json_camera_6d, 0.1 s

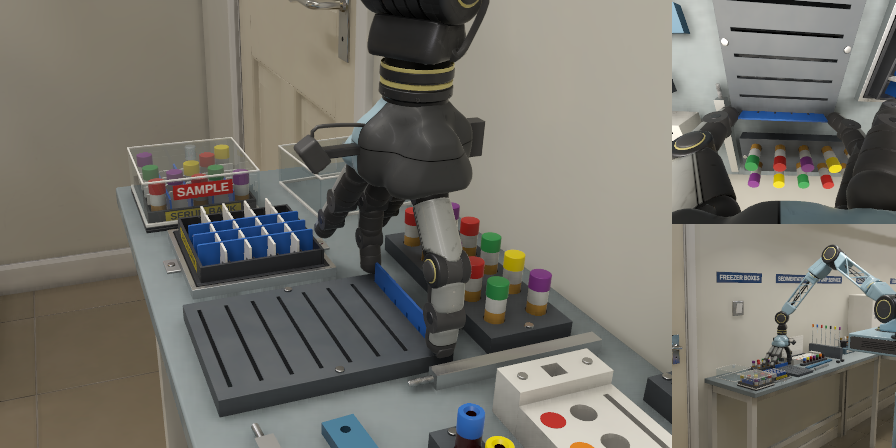R 60 57 688, -2 91 41, -35 -39 85, 123, tips 0 -75 176, 30 123 159, 0 71 178, -30 125 157. Camera 370, 1 -91 -41
{"arm": {"position": [0.060, 0.057, 0.688], "rotation": [-0.936, 0.125, -0.330, -0.352, -0.394, 0.849], "gripper": 0.123, "thumb": [0.000, -0.075, 0.176], "index": [0.030, 0.123, 0.159], "middle": [0.000, 0.071, 0.178], "ring": [-0.030, 0.125, 0.157]}}

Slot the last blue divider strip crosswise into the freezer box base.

{"arm": {"position": [0.060, 0.056, 0.688], "rotation": [-0.936, 0.125, -0.330, -0.352, -0.394, 0.849], "gripper": 0.117, "thumb": [0.000, -0.073, 0.176], "index": [0.030, 0.125, 0.157], "middle": [0.000, 0.067, 0.178], "ring": [-0.030, 0.126, 0.156]}}
